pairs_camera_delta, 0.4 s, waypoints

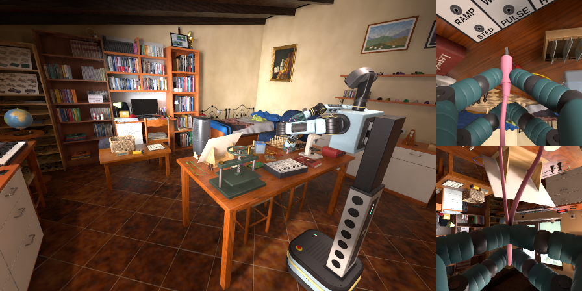R 638 -216 1541, -87 38 31, -19 31 -93, 0, tips 19 -4 110, 19 6 109, -19 7 129, -19 -7 129. L 620 34 1633, 10 52 85, -98 -9 17, 3, tips 19 7 130, 19 -13 131, -19 -5 130, -19 4 131. Base. Camera 1457, 4 -94 -33

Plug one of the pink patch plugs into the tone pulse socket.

R: position x=+0 y=+22 z=+7 rotation rx=+0.0 ry=+0.1 rz=-0.2 thumb thumb_x=+0 thumb_y=+14 thumb_z=-13 index index_x=+0 index_y=-20 index_z=-22 middle middle_x=+0 middle_y=-4 middle_z=-2 ring ring_x=+0 ring_y=+4 ring_z=-2 | L: position x=+0 y=+22 z=+7 rotation rx=+0.1 ry=+0.0 rz=+0.2 grip=-3 thumb thumb_x=+0 thumb_y=-26 thumb_z=-16 index index_x=+0 index_y=+39 index_z=-28 middle middle_x=+0 middle_y=+35 middle_z=-30 ring ring_x=+0 ring_y=-37 ring_z=-31 | base forward=+0 left=+0 turn_left=+0.0
